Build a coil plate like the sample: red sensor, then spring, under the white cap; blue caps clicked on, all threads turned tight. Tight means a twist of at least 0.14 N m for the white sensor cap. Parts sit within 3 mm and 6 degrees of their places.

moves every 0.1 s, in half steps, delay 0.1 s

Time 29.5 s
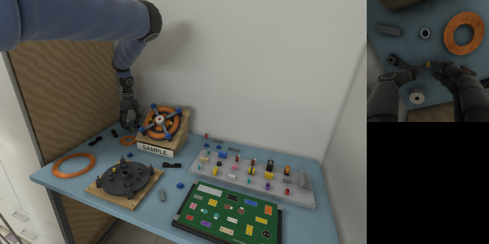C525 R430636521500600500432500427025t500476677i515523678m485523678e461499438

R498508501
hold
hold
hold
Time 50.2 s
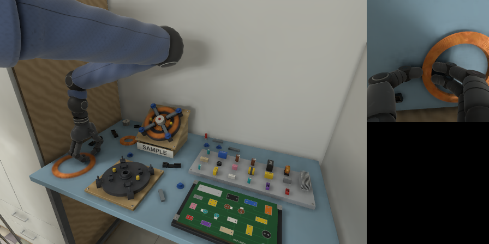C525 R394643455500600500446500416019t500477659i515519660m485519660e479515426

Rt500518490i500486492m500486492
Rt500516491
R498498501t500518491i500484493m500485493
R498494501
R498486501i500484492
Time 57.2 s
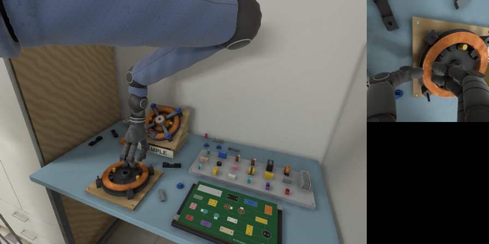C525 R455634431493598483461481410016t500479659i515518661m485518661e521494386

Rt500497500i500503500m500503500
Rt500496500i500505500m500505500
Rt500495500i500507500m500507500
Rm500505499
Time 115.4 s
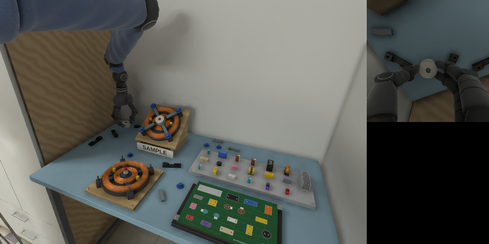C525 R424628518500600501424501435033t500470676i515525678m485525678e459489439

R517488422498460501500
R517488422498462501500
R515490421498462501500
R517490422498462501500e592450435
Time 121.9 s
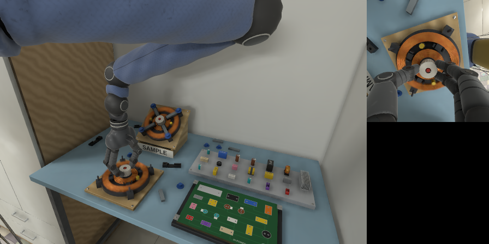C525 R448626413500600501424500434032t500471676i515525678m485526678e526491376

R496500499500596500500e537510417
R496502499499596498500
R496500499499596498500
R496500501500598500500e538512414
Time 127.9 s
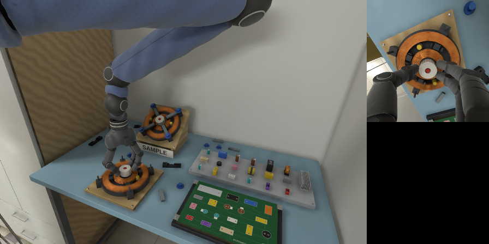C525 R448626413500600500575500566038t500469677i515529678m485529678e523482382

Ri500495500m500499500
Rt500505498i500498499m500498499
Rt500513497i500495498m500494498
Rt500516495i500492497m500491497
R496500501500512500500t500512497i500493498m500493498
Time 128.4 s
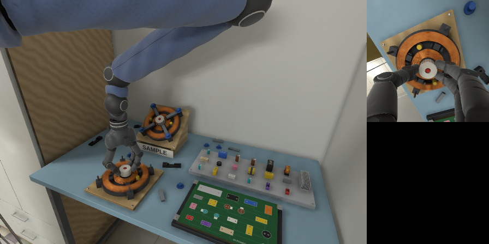C525 R448626413500600500575500566033t500470676i515526678m485526678e523482382

R497500503500534500500t500512497i500492498m500492498
R499500502498562501500
R499500502498584499500m500491498e544514419
R499502502499594498500t500515495i500490497m500489497
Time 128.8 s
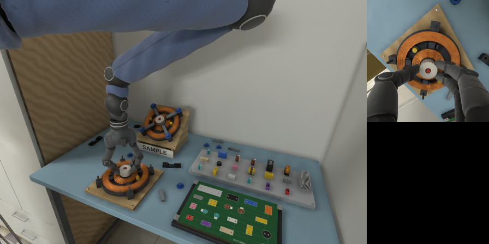C525 R448626413499600499593501537033t500471676i515525678m485526678e524484380

R497502503499598498500t500516495i500489497e544516415
R498500501500598500500
R498500501500598500500
R498502501499598498500e546518412
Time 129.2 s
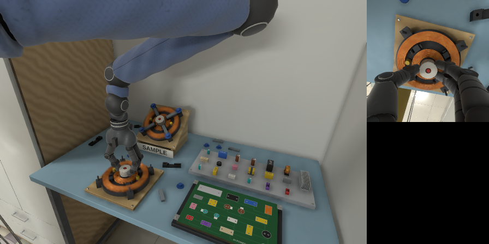C525 R448626414499600500594501466032t500471676i515525678m485526678e525486378

R498500501499598498500
R498502501499598498500
R498500501500598500500e545514408
R498500501500596500500
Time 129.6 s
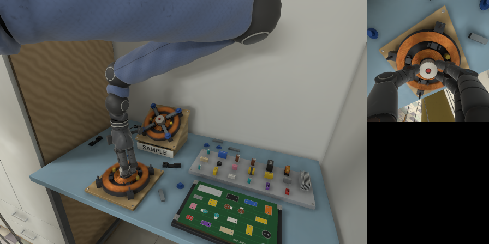C525 R448626414499600500547500412032t500471676i515525678m485526678e526490376

R498500501499594498500
R498502501499594498500e541514416
R496502499499594498500
R496502499500594500500
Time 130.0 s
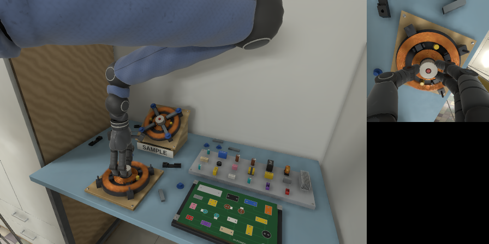C525 R448626414499600500478500403032t500471676i515525678m485526678e527493375

R498500499500594500500e541514409
R496500499500594500500
R496502499499594498500e539510418
R496502501499594498500
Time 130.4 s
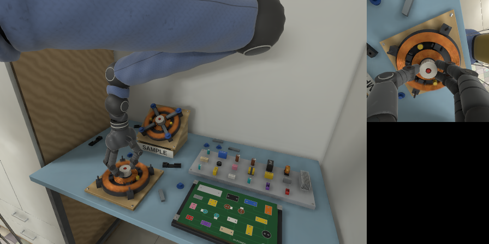C525 R448627413500600501420500440032t500471676i515525678m485526678e528495373

R494500502500594500500
R496500501500594500500e538510414
R496502501500594500500
R494502502500594500500
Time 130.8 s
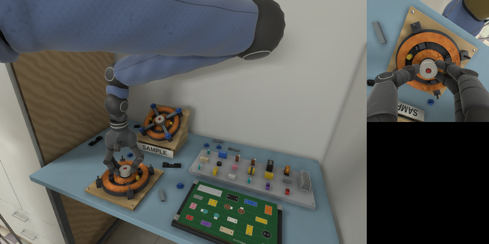C525 R448627413500600501400500507032t500472676i515526678m485526678e528498372

R494500502500594500500e535512417
R494500502498594499500
R494500502498594499500
R494502502500594500500e536510415
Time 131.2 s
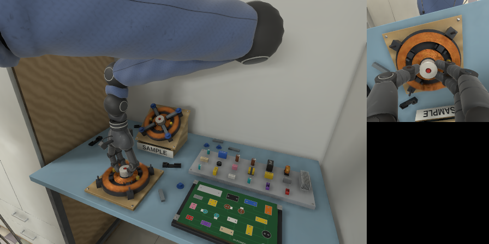C525 R448627413501600500428501570032t500471676i515525678m485526678e528500372

R494500502500596500500
R495500504500594500500
R497502503499590498500e537512417
R497500503499576498500
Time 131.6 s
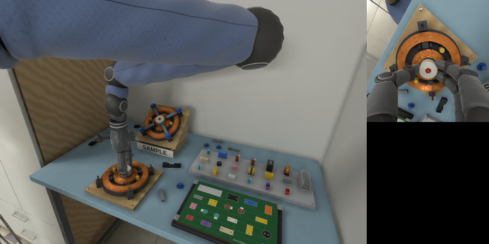C525 R448627413500600500490500600032t500471676i515525678m485526678e528503371

R495500504500558500500
R497502503500530500500
hold
hold
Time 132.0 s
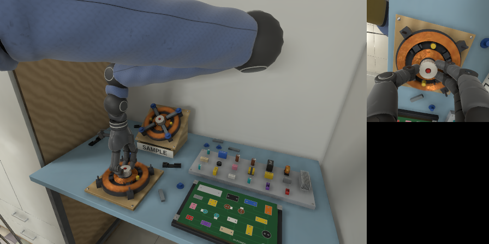C525 R448627413500600500525500597032t500471676i515525678m485526678e528504371

R497500503500478500500t500511497i500492498m500492498
R496500501500452500500t500503499i500498499m500498499e536488421
R496500501500428500500t500499500i500501500m500501500
R496502501500410500500t500498500i500502500m500502500
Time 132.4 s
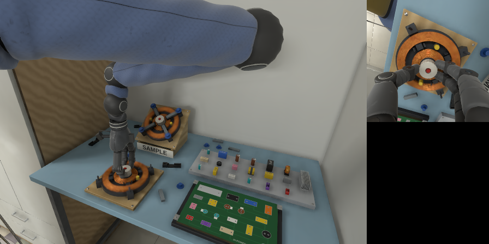C525 R448627413501600500502500600034t500470677i515526678m485526678e528503371

R498502501498404501500t500497500i500503500m500504500e534494422
R498502501498402501500t500496500i500505500m500505500
R496500501500404500500t500494500i500508500m500507500e536488421
R498500501500404500500t500496500i500506500
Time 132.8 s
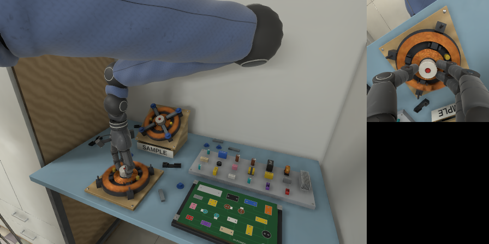C525 R448627413501600500436500577042t500466677i515530678m485531678e528502372

R496500501500404500500t500499500m500503500e536488421
R496502501498402501500
R498502501498402501500e536490421
R498502501500404500500
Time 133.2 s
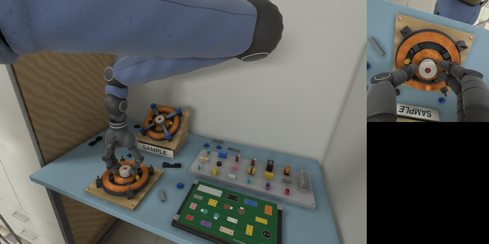C525 R448627413500600501401500515049t500463677i515535678m485535678e528499373

R496500501500404500500e538490421
R496500501500404500500
R497500503498402501500e536490423
R498502501498402501500
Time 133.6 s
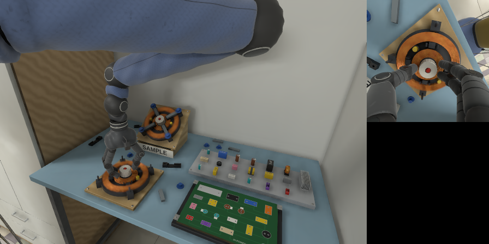C525 R448627413500600501416501445049t500464677i515535678m485535678e528496373

R497502503500404500500e536490423
R496502501500404500500
R496500501500404500500e537488425
R496502501498404501500
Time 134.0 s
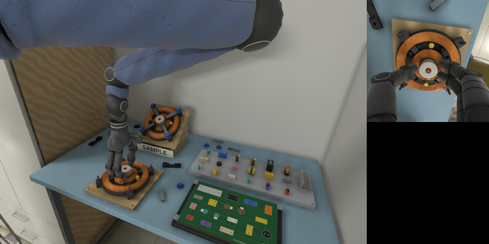C525 R448627414500600501474501404049t500464677i515535678m485535678e527494375

R496500501498402501500
R496500501499402502500e536486428
R496502501501404502500
R497502503500404500500
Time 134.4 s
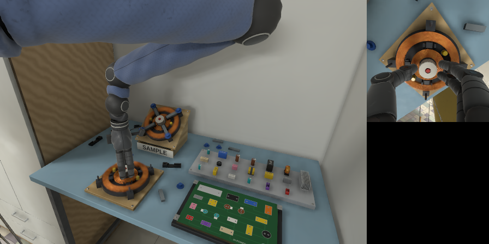C525 R448627414499600500545500411049t500464677i515535678m485535678e526491376

R496502501500404500500e533490432
R496500501500402500500
R496500499500402500500
R496500501498404501500e533488434
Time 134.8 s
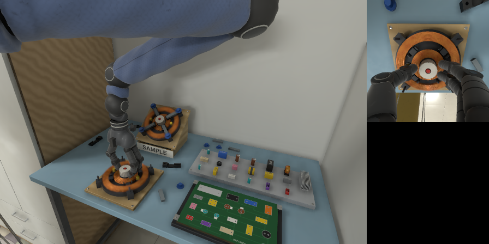C525 R448627414500600500593500463049t500464677i515535678m485535678e525488378

R496500501498404501500
R496502501500404500500e535486432
R496504499500412500500
R498498501498428501500
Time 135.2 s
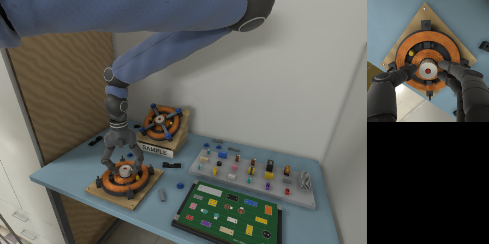C525 R448627414500600500594500533049t500464677i515535678m485535678e524485381

R498498501498452501500
R498502501500478500500
hold
hold
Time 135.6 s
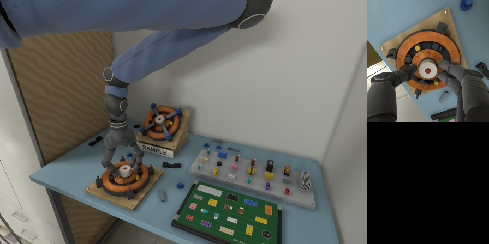C525 R448627413500600500580500560049t500464677i515535678m485535678e523483382

hold
Rt500506500i500495500m500495500
hold
Rt500506500i500495500
Rt500506500i500495500m500495500
Rt500501500i500495500m500495500
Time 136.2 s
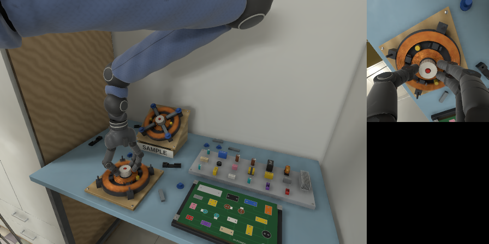C525 R448627413500600500580500559039t500469677i515530678m485530678e523483381

Ri500495500
Ri500495500m500501500
Rt500508498i500497499m500497499
Rt500515496i500494498m500493498
Rt500515495i500493497m500491497
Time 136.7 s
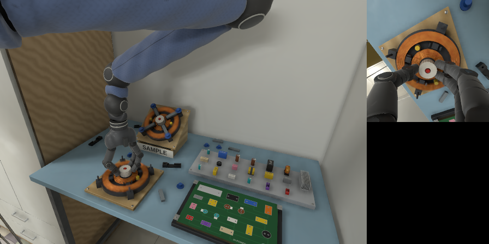C525 R448627414500600500580500559035t500469677i515526678m485527678e523483381

R496500501500510500500m500492498
R499500502500532500500t500515495i500491497m500491497e540506422
R499500502500556500500t500515495i500490497m500490497
R499500502500578500500t500516495i500489497m500489497
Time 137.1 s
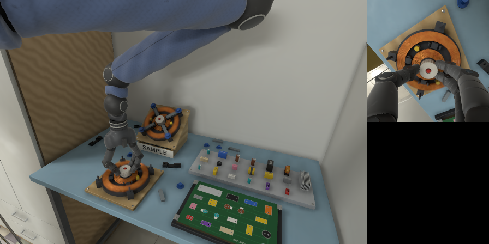C525 R448627413500600500586500551033t500471677i515526678m485527678e523484381

R499500502500592500500e546514414
R499500502500596500500
R499502502500598500500
R498500501500598500500e545518410
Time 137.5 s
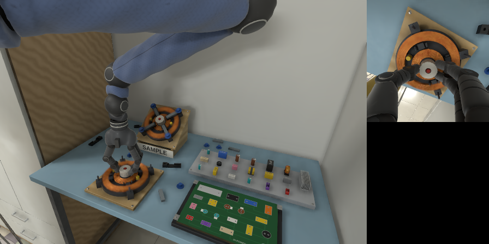C525 R448627414499600500599501489032t500471677i515526678m485526678e524486379

R498500501499596498500
R498500501499596498500
R498502501500598500500e545518410
R498500501500598500500
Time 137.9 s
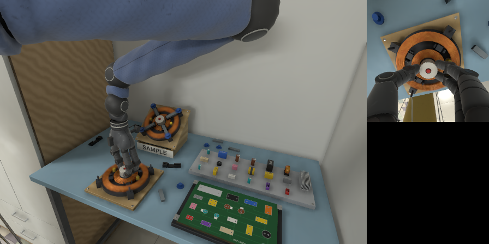C525 R448627414499600500567500426032t500471677i515526678m485526678e526490377

R498500501500596500500
R498500501500596500500
R498500499499598498500e537510419
R496500499499598498500
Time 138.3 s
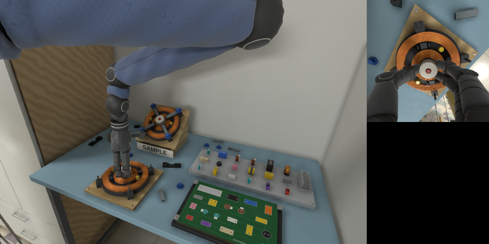C525 R448627414499600501501501400032t500471677i515526678m485526678e527493374

R496500499500596500500
R496500499500596500500e541514411
R496502499500598500500
R496500499500598500500e536512415
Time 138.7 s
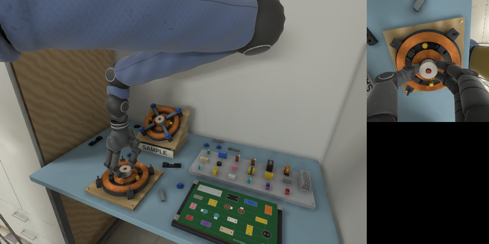C525 R448627413500600501434501425032t500471677i515526678m485526678e528495373

R496500499500596500500
R494502502498596499500
R494500502498598499500e536514421
R494500502500598500500
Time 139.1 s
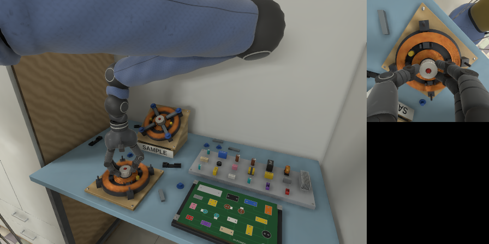C525 R448627413500600501401500488032t500471677i515526678m485526678e528498373

R494500502500598500500e538508414
R494500502500596500500
R494502502499596498500
R494500502499598498500e535512419
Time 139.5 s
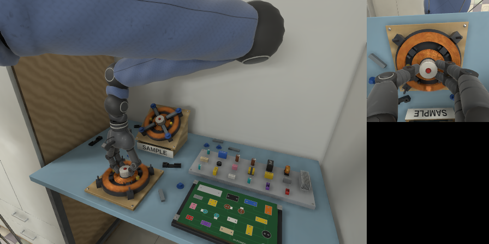C525 R448627413500600501418500557032t500471677i515526678m485526677e528500372

R495500504500598500500
R495500504500596500500e536510415
R495500504500596500500
R495500504500582500500
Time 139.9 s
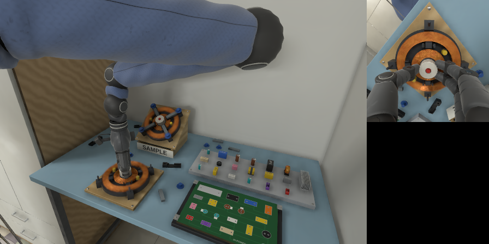C525 R448627413501600500476500597032t500471677i515525678m485526678e528503371

R497500503500564500500e533506418
R497500503500538500500
R497500503500514500500
hold
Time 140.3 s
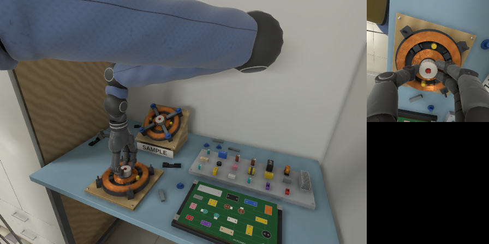C525 R448627413500600500524500597032t500471677i515525678m485526678e528504371

hold
R497500503500476500500t500510497i500494498m500494498
R497500503500452500500t500502500i500499500m500499500
R496500501498428501500t500499500i500501500m500501500e534490424
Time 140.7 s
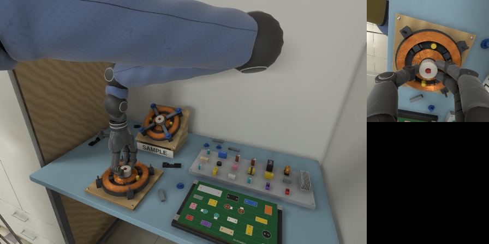C525 R448627413500600500519500598033t500471677i515525678m485526678e528505371

R496500501498410501500t500498500i500503500m500503500
R496502501500402500500t500497500i500504500m500504500e533490424
R498502501500402500500t500495499i500507500m500506500
R498502501500404500500t500494499i500507500m500506500e534490422
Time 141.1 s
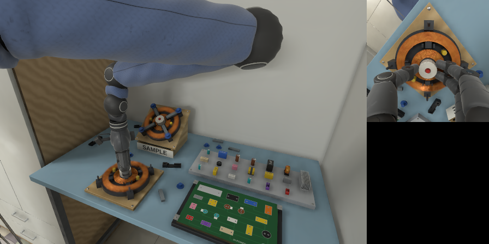C525 R448627413501600500459500591039t500468677i515528678m485529678e528502372

R498502501500404500500t500496499
R496500501498402501500t500499500e536488423
R496500501498402501500
R496500501500404500500e534490422
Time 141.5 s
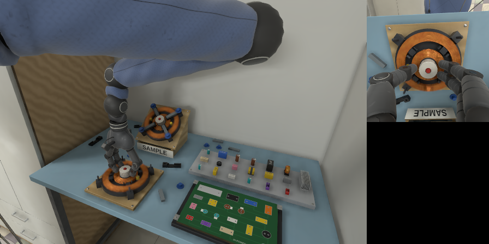C525 R448627413501600501409500541050t500463676i515535678m485535678e528500373

R498502501500404500500
R498502501500404500500e537490419
R496502501498404501500
R497500503498404501500e536490423
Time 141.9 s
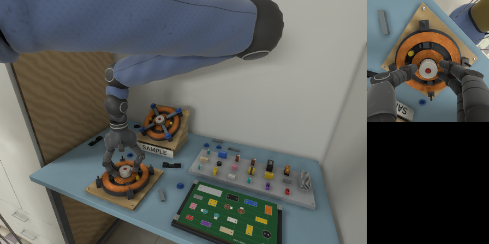C525 R448627413500600501405501470049t500463677i515535678m485535678e528497373

R497500503500402500500
R496500501500402500500
R496502501500404500500
R496502501498404501500
